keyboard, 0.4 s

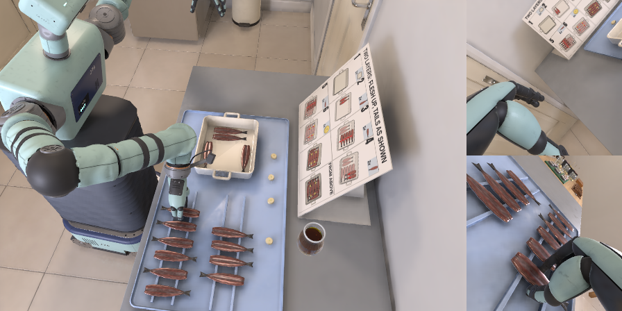R -138 809 406, 0 100 0, -18 0 -98, 12, tips 13 22 105, 12 57 105, 6 37 62. L -87 602 1015, 0 100 0, -98 0 20, 81, tips 13 10 103, 18 -89 104, 3 -90 105. Base. Camera 827, 0 81 59, 100 0 0

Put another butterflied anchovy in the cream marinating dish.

R> d1 r30 w1 x12 thumb 0 1 -1 index 0 -1 0 middle 0 0 -1
